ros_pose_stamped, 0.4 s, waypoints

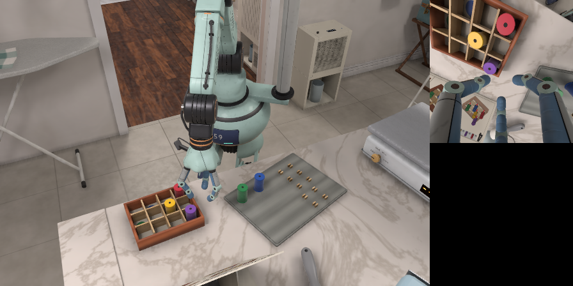R 512 72 112, 20 3 -98, -55 83 -9, 45, tips 0 -31 147, 27 15 146, -26 15 147. Base. Camera 1156 312 882, -72 -22 -65, -28 96 -2
pose: {position: {x: 0.5115, y: 0.0722, z: 0.1122}, orientation: {x: -0.291, y: 0.952, z: -0.015, w: 0.099}}
gripper: {position: 0.0455}
thumb: {thumb_x: 0.0000, thumb_y: -0.0308, thumb_z: 0.1468}
index: {index_x: 0.0268, index_y: 0.0154, index_z: 0.1462}
middle: {middle_x: -0.0265, middle_y: 0.0152, middle_z: 0.1468}
base: {forward: 0.0000, left: 0.0000, turn_left: 0.000}

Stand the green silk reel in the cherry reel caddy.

pose: {position: {x: 0.4234, y: 0.1653, z: 0.1237}, orientation: {x: -0.287, y: 0.958, z: 0.004, w: 0.016}}
thumb: {thumb_x: 0.0000, thumb_y: -0.0306, thumb_z: 0.1467}
index: {index_x: 0.0271, index_y: 0.0158, index_z: 0.1462}
middle: {middle_x: -0.0271, middle_y: 0.0154, middle_z: 0.1467}
base: {forward: -0.0002, left: 0.0000, turn_left: 0.000}
